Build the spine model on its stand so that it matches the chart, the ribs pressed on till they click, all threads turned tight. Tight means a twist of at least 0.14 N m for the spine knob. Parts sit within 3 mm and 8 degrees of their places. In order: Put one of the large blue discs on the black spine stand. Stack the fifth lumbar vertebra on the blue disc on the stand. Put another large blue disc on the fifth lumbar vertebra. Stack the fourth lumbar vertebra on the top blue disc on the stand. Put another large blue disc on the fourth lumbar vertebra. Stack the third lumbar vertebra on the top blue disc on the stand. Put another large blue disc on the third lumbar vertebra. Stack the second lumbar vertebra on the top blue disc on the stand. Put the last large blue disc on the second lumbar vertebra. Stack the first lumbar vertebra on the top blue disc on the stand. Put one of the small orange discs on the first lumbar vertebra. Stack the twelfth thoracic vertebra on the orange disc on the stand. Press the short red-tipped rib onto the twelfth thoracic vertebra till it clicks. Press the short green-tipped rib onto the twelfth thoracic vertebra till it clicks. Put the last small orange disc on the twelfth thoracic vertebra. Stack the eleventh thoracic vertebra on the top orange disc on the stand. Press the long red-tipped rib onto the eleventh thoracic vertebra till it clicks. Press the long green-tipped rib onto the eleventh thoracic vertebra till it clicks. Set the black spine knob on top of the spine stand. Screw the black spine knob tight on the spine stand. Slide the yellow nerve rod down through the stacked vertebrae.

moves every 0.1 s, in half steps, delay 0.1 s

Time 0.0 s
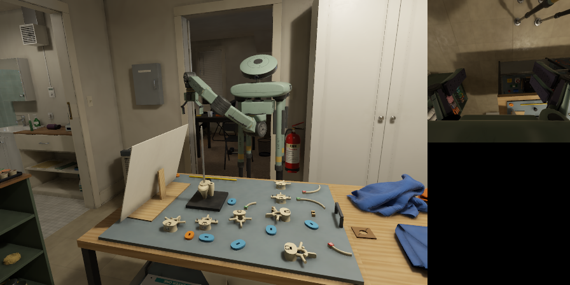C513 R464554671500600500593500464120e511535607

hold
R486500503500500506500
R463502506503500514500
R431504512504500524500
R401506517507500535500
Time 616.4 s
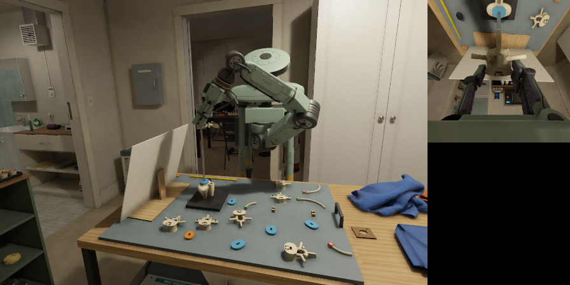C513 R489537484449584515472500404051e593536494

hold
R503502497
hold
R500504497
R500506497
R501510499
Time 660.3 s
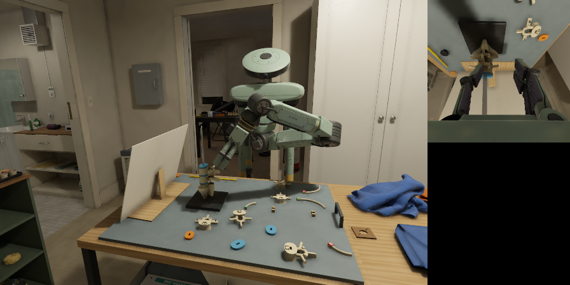C513 R508573467445583506478492403062e617559497

R560540393503490497500
R561546394503490500500
R563552396501490499500
R561554400503492497500
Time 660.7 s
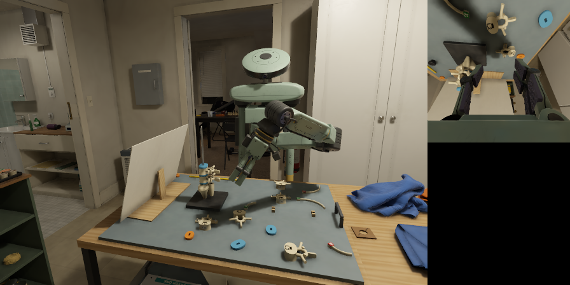C513 R522581442445584504485496401062e617565495

R563554401503492497500
R563556401501492499500
R564558400501492499500
R560556404501494499500
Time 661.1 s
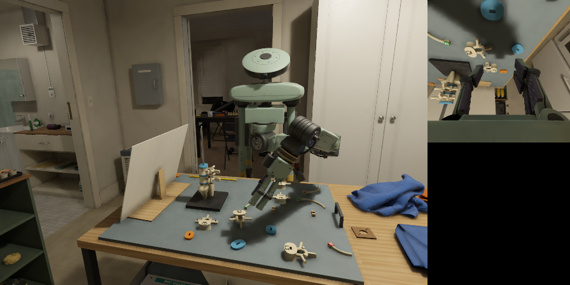C513 R533591424446584504490498401062e614569493

R558558405503494497500
R557556410501494496500
R548546427500494497500
R534532446
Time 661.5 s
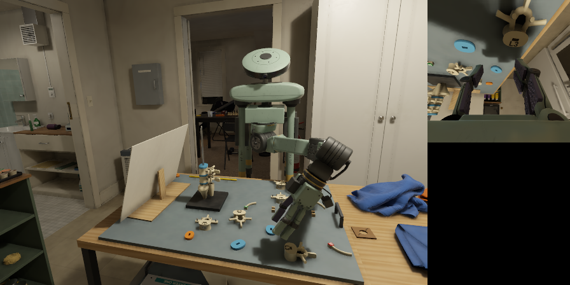C513 R547604403446584504494501400062e601572485

R517516472
hold
hold
hold
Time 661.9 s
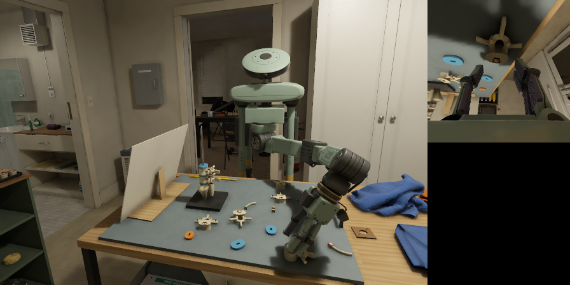C513 R550607398447585503495501400062e597572484

R499500499
hold
R499508501
R497524506
R499536507500498500500
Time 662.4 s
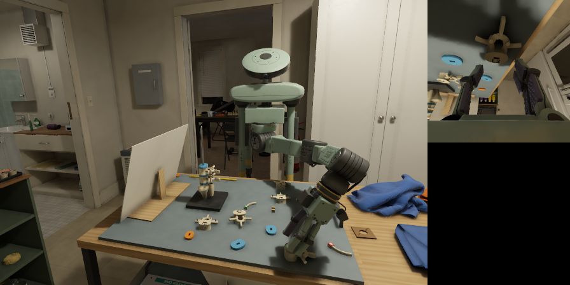C513 R550608398447585503495500400062e598573484

R500536506
R500526503
hold
R500504500
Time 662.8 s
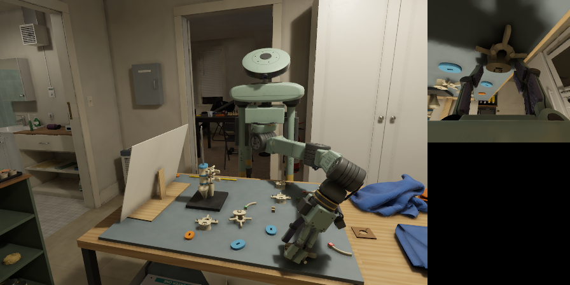C513 R550614399447585502496500400062e601576485

hold
R500500500500500500477
R500500500
hold
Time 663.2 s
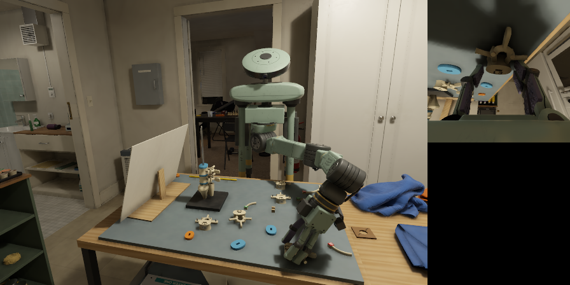C513 R550614399447585502496500400057e601577485

hold
hold
hold
hold
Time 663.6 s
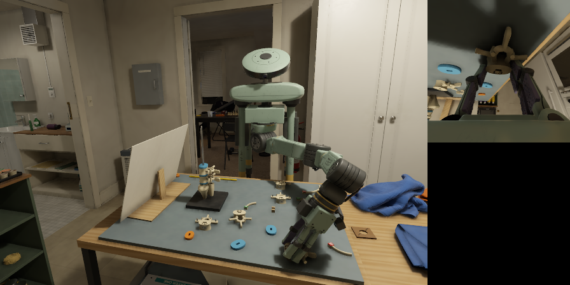C513 R550614399447585502496500400047e601577485

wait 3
R494478506
R487450516
R472420534
R457408554
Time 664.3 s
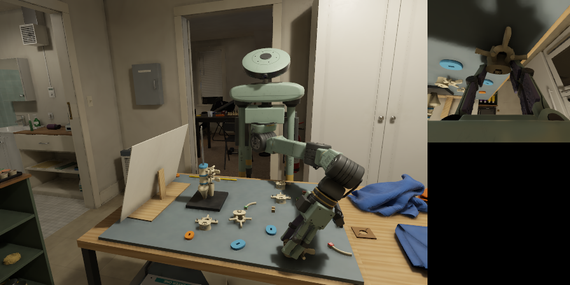C513 R548608401447585502496500400047e603573486

R446406568e530468519
R440408576503502500500
R435412579504502501500
R435416579
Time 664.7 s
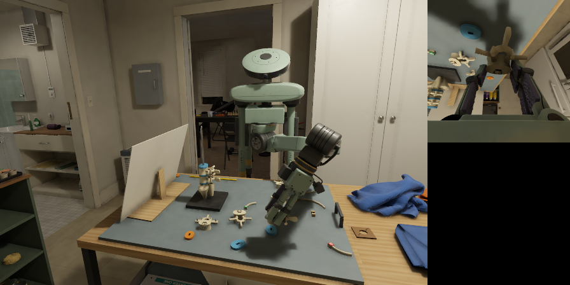C513 R537589415448585502496500400047e609565490

R433416583503502503500
R433418583
R432418585
R433420583501502501500
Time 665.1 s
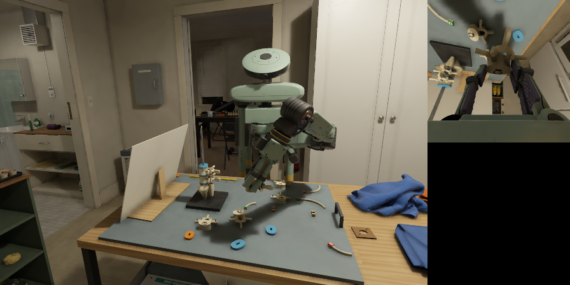C513 R525574430447585503496501400047e610558492

R435420582
R432418585501504501500
R433420583e469454503
R433422583501504501500
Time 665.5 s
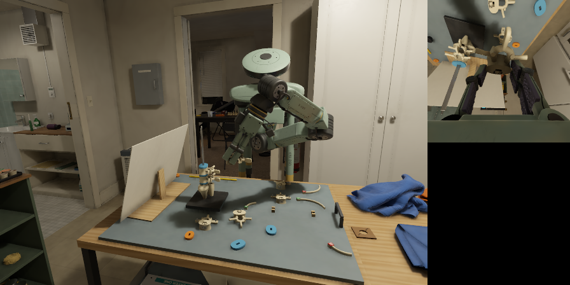C513 R510555450447584504494501400047e605546495

R435424585500504500500
R435424585500504500500
R435424585499504501500
R436428580499506501500e448462501
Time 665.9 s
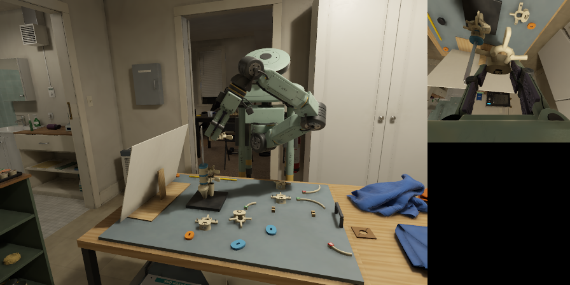C513 R496539467447585505492501400047e596534497

R449444568e449482491
R463462548e462490493
R480480525
hold
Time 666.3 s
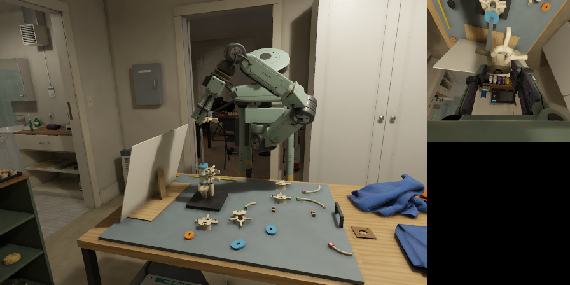C513 R486529480447584506490500401047e588531496

R500500500
hold
hold
hold
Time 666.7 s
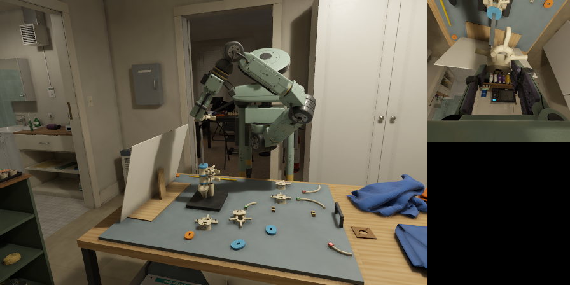C513 R486528480446584506490501401047e588531496

R504510510500502500500
R508518520
R508524520500502500500
R507524516
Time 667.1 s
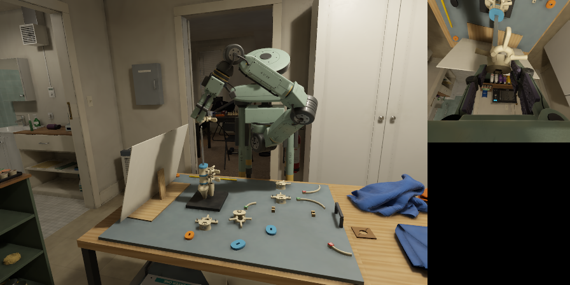C513 R487531483446584506489500401047e590532496

R503516508
hold
R500500500
hold
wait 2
